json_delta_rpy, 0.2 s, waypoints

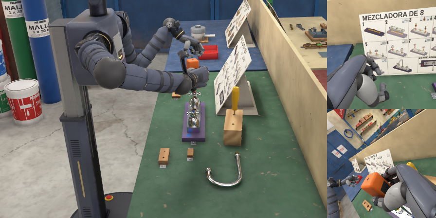R 434 -99 284, -34 91 -23, 94 35 -1, 36, tips 16 21 124, 21 72 126, 4 73 126, -13 73 122, -28 72 109. L 428 389 172, 15 -48 -86, -95 -31 0, 11, tips 18 -29 106, 17 -66 108, 6 -44 74, -10 -40 66, -21 -39 59. Base. Camera 498 -1589 838, -11 89 -43, 99 10 -6

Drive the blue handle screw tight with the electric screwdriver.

{"right": {"position": {"x": -0.6, "y": -0.6, "z": 0.2}, "rotation": {"roll": 0.3, "pitch": -0.3, "yaw": 0.4}, "grip": 0.23, "thumb": {"thumb_x": 0.8, "thumb_y": 31.0, "thumb_z": -11.0}, "index": {"index_x": 0.3, "index_y": -17.2, "index_z": -4.5}, "middle": {"middle_x": -0.2, "middle_y": -7.5, "middle_z": -2.6}, "ring": {"ring_x": 0.2, "ring_y": -4.5, "ring_z": -0.8}, "little": {"little_x": 1.0, "little_y": -2.9, "little_z": 0.0}}, "left": {"position": {"x": -0.5, "y": -0.4, "z": 0.8}, "rotation": {"roll": 0.0, "pitch": -0.1, "yaw": 0.0}, "thumb": {"thumb_x": 0.0, "thumb_y": 0.8, "thumb_z": -0.1}, "index": {"index_x": 0.0, "index_y": 0.1, "index_z": -0.1}, "middle": {"middle_x": 0.0, "middle_y": -0.1, "middle_z": 0.2}, "ring": {"ring_x": 0.0, "ring_y": 0.1, "ring_z": 0.0}, "little": {"little_x": -0.6, "little_y": 0.1, "little_z": 0.0}}, "base": {"forward": 0.0, "left": 0.0, "turn_left": -0.1}}
